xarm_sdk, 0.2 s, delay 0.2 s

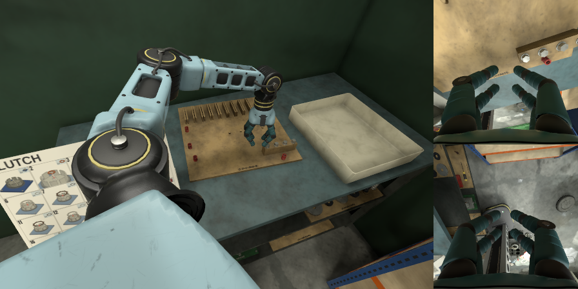R 434 -259 274, 0 0 -100, -30 -96 0, 15, tips 19 -16 131, 19 15 131, -19 16 131, -19 -16 131. L 477 409 106, -6 -13 -99, 79 -61 3, 23, tips 18 20 131, 19 -20 131, -19 -19 131, -19 19 131. Base. Head 58 49. Camera 95 67 640, 34 56 -75, 85 -52 0
right.set_servo_cartesian([434.0, -258.9, 273.7, 179.9, -0.2, -17.2])
right.set_gripper_position(112)
right.move_thumb(18.6, -15.6, 130.6)
right.move_index(18.6, 15.4, 131.0)
right.move_middle(-18.6, 15.8, 130.7)
right.move_ring(-18.6, -15.6, 130.7)
left.set_servo_cartesian([476.8, 409.1, 105.6, 178.2, 8.2, 52.1])
left.set_gripper_position(178)
left.move_thumb(18.5, 20.1, 131.2)
left.move_index(18.6, -19.6, 130.8)
left.move_middle(-18.6, -19.0, 130.9)
left.move_ring(-18.6, 19.4, 130.8)
base.move(0.0, 0.0, 0.0)
head.move(58.5, 48.7)

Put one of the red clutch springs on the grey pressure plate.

right.set_servo_cartesian([434.0, -259.5, 273.3, 179.9, -0.2, -17.3])
right.move_thumb(18.6, -15.6, 130.4)
right.move_index(18.6, 15.2, 130.9)
right.move_ring(-18.6, -15.3, 130.3)
left.set_servo_cartesian([551.8, 326.2, 92.1, 179.7, 10.0, 66.1])
left.set_gripper_position(196)
left.move_thumb(18.5, 21.1, 131.6)
left.move_index(18.6, -21.1, 131.5)
left.move_middle(-18.6, -20.8, 131.5)
left.move_ring(-18.6, 20.8, 130.7)
head.move(58.4, 48.7)
